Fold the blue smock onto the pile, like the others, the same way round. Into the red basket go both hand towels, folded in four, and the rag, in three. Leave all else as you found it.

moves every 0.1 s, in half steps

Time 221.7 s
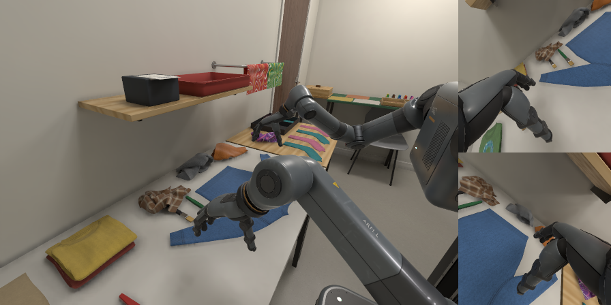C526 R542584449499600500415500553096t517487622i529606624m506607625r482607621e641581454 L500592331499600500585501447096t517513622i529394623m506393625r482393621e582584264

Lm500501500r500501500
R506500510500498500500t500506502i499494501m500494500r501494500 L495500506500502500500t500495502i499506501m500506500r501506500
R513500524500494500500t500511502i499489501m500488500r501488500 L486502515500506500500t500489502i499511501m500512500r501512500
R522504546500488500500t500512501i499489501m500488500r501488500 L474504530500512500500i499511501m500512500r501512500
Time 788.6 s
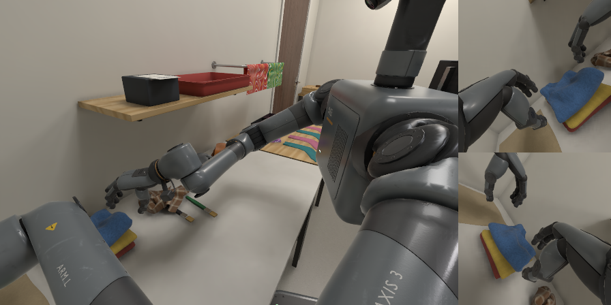C526 R432596357467594510406467499056t517511624i527583624m506583625r484583621e525572426 L405593321478594526567533433056t516490624i527417624m506417624r484417621e509556249

R544502502501494494500 L513494464495502493500
R543504503501494494500e514504522 L514496462496500494500
R540502504499496493500e512502521 L513498464496500494500
R534502503499498493500 L508498470496500494500
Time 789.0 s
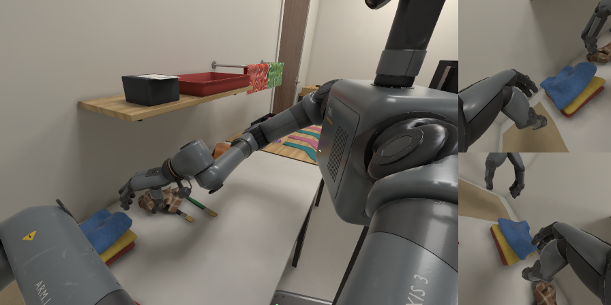C526 R441597358471595509404471496056t517511624i527583624m506583625r484583621e528574431 L408592313483596523568528432056t516490624i527417624m506417624r484417621e512553245

R525502503500498496500 L506500478
R513500502 L504500488499500497500
R504500502 L502500496
hold
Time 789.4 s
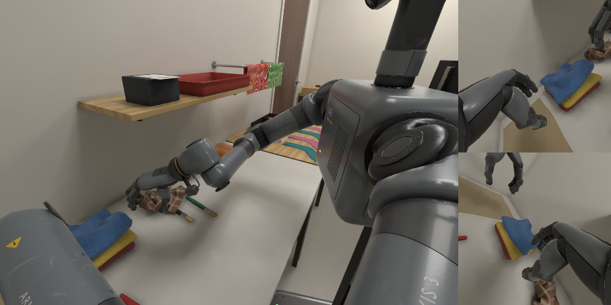C526 R444597358473596508404473495056t517511624i527583624m506583625r484583621e529574432 L409592309485596522568526432056t516490624i527417624m506417624r484417621e512552244

hold
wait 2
Lt505498500i500497500
Lt529484499i501486499m500488502r500495500
Lt551460487i504459488m500464499r499485500
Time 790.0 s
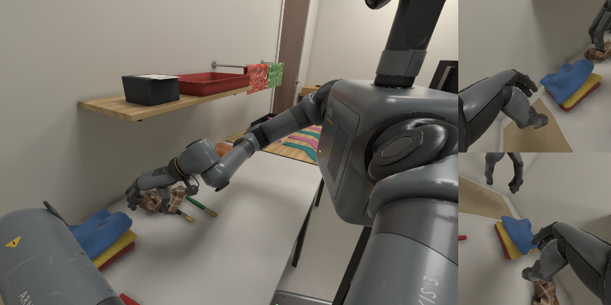C526 R444597358473596508404473495056t517511624i527583624m506583625r484583621e529574432 L409592309485597522568526432057t525486625i527412624m506414625r484416621e512552244

Lt550438469i505450478m500444486r496462494
Lt521429456i505460476m500450480r495449480
Lt491443462i502481484r496457477
Lt483468478i501491491m500488491
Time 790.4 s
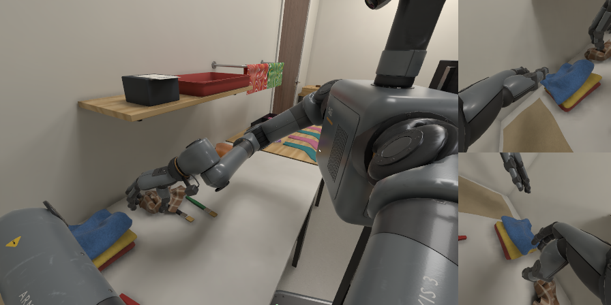C526 R444597358473596508404473495056t517511624i527583624m506583625r484583621e529574432 L409592309485596522568526432036t572411583i533362601m506355609r479365606e512552244

Lt490488493m500493493r499491492
Lt496496498m500494494
Rt504502500i500503500m500501500 Lt496497499
Rt530518499i502516498m500512502r500504500 Lr500499498
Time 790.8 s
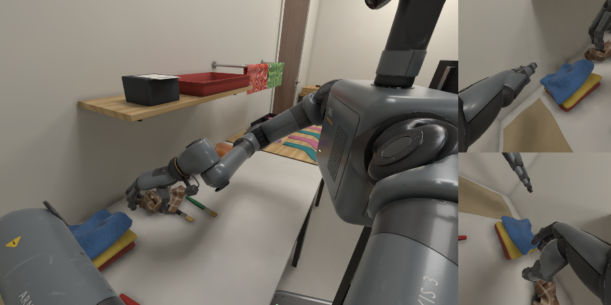C526 R444597358473596508404473495056t518511624i527584624m506583625r484583621e529574432 L409592309485596522568526432030t561398575i533357597m506347602r478356597e512552244

Rt551542486i504537490m500534499r499515500 Lr500498498
Rt549563468i505546480m500555487r496538494 Lr500499499
Rt519571455i504538479m500554476r495551480 Lt500500499r500501501
Rt488556462r496542477 Lr500501501
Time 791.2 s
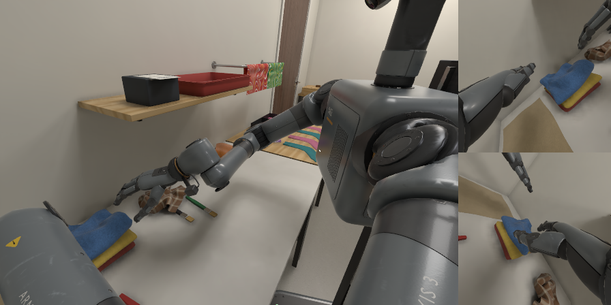C526 R444597358473596508404473495046t577571595i532631608m506637615r481620616e529574432 L409592309485596522568526432028t559397574i533357597m506347601r478355596e512552244

Rt481532479i501509492 Lt499500500
Rt488511493i501506493m500505495r499509491
Rt496503498
R497504501t498502499 L498502504r500501500
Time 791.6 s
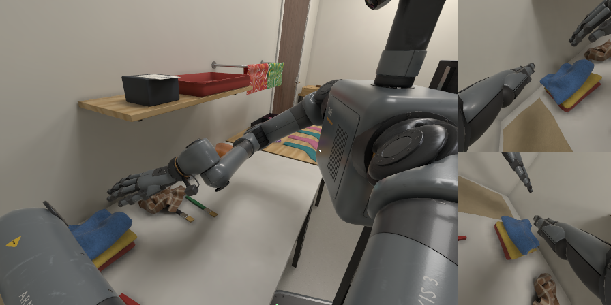C526 R444597358473596508404473495028t559602574i533642597m506652602r478643597e529574432 L409592309485597522568526432029t558397574i533357597m506347601r478355596e512552244

R490508502499502502500i500501499 L497508510501500503500
R480514504496506503500t499501500 L495516520502498505500
R473520505495508506500 L491522527502496505500
R469524505495508506500t500500501 L489524532502496505500
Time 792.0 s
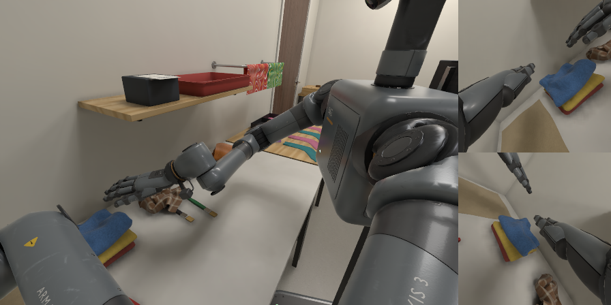C526 R440600359471595507404471499028t559603574i533643596m506652602r478644597e529575431 L407595313482596522569528433028t558397574i533357597m506347601r478356597e511554246

R466524506495508506500t501499500 L488526534504496506500r500500501
R465522507496510509500 L489526532503496508500
R466522506496510509500t499501500 L488526530503496508500
R466522506494508508500i500500501 L487526531503496508500
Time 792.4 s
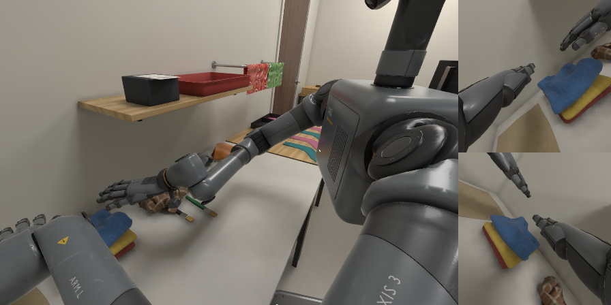C526 R433605360466594506406466507029t561602574i533643596m506652602r478644597e529577427 L404601320477594524569533436028t558397574i533357597m506347601r478356597e510559250

R465522507495508506500 L487528531502496505500
R465520507496508507500e490498484 L485526530502496505500
R463516506498508508500t499500500i500500499e487494480 L484524532504496506500r500500499
R462514506501508507500i500500499e487494476 L482524531505496507500
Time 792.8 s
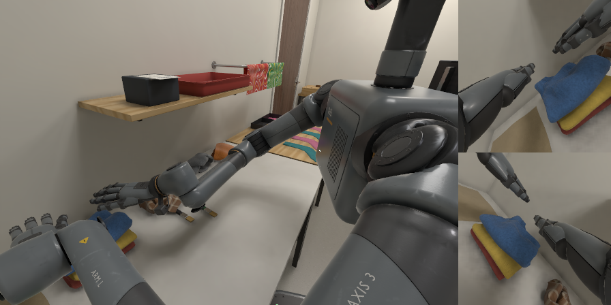C526 R425609362462592506409462513028t559603574i533643597m506652602r478644597e527577423 L401607327472593525569537438028t558397574i533357597m506347601r478356598e508565256

R462514506501508507500i500500499e486494473 L482520531505498507500
R462512506501508507500 L480520531504498506500r500499500
R462512506501510507500 L480520532504498506500
R464516505501510507500 L483524530505498507500
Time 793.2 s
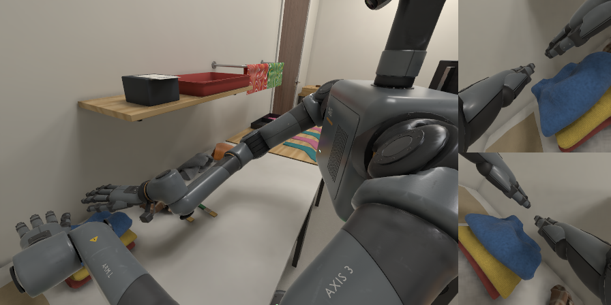C526 R416612363458590509412457519028t558603574i533643596m506652602r478644597e524575417 L396611334468591528569542441028t558397574i533357597m506347601r478355596e506569263

R471524504502510510500 L487532522505496507500
R481532502501508507500 L492538512504496506500
R493538501 L497540505
R500536500 L499536502
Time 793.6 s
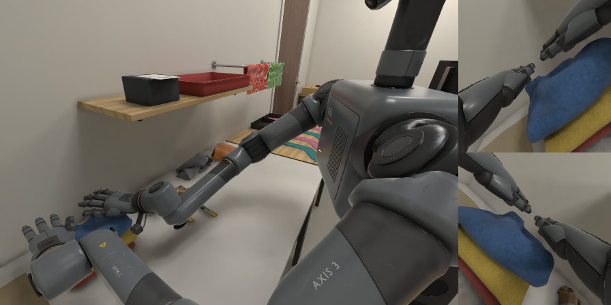C526 R411619364455588512415453524028t558603574i533643596m506652602r478644597e523576410 L394619337464588530568547443028t558397574i533357597m506347601r478355597e506574268

R502530501 L500528500
R500518500 L500518500
hold
hold
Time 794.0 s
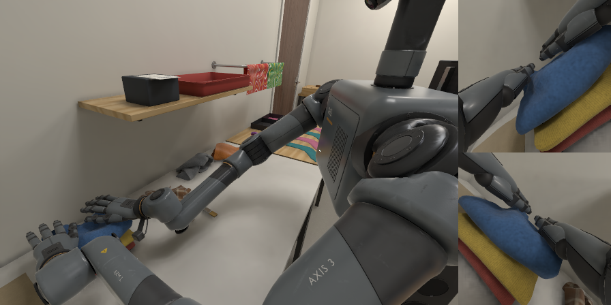C526 R411623364455588512415453524028t558603574i533643596m506652602r478644597e524576408 L394623337464588530568547443028t558397574i533357597m506347601r478355597e505574270

R502500501
hold
R500502500 L500502500
R500506500 L500506500
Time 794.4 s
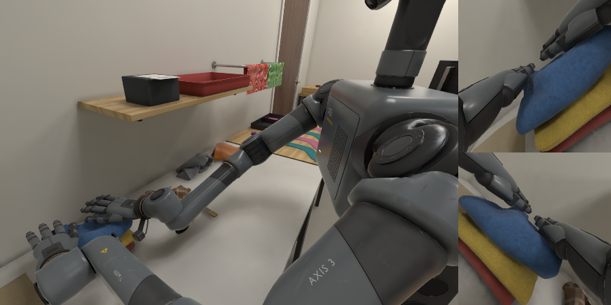C526 R411623364455588512415453524028t558603574i533643596m506652602r478644597e524577408 L394623337464588530568547443028t558397574i533357597m506347601r478355597e505574270

R500510500 L500510500
R500512500 L500512500
R500512500 L500512500
R502512501 L500512500
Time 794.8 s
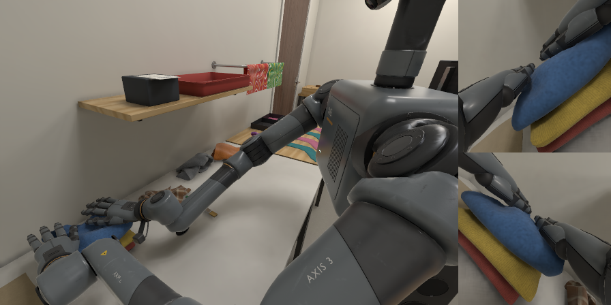C526 R411625364455588512415453523028t558603574i533643596m506652602r478644597e524577407 L394625337464588530568547443028t558397574i533357597m506347601r478355597e505574271

R502512501 L500510500
R500512500 L502512501
R500512500 L502512501
R500512500 L501512498
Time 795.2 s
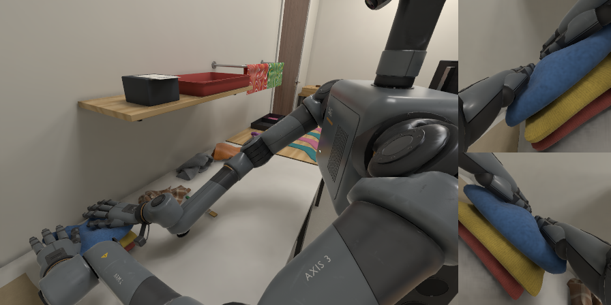C526 R412628364455588512415453524028t558603574i533643596m506652602r478644597e525577406 L394628337464588530568547443028t558397574i533357597m506347601r478355597e505575271

R500512500 L499510497
R500510500 L500510500
R500508500 L500512500
R500506500 L500512500
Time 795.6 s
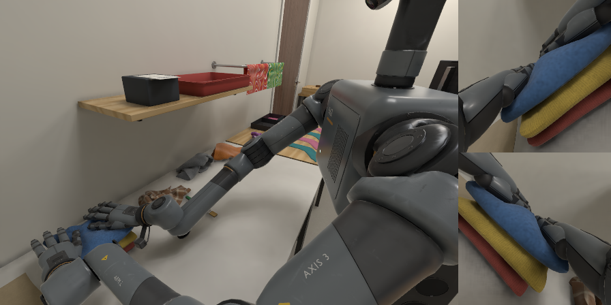C526 R412630364455588512415453524028t558603574i533643596m506652602r478644597e525578405 L394630337464588530568547444028t558397574i533357597m506347601r478355597e505574272

R500508500 L500512500
R499508502 L500512500t501500500
R499508502 L498510499
R499510502 L498510499
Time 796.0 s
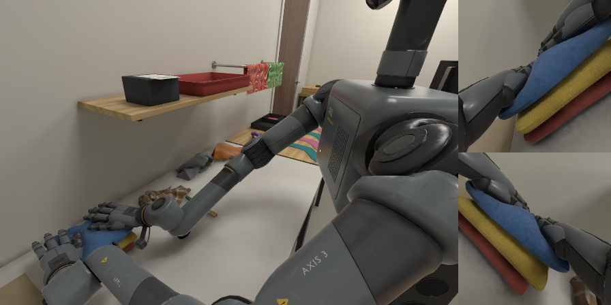C526 R412630364455589512415453524028t558603574i533643596m506652602r478644597e525578405 L394632337463588530568547444028t558397574i533357597m506347601r478355597e504574273

Rt499500500 L498512499
R500510500
L498512499
R499512502 Lt499499500
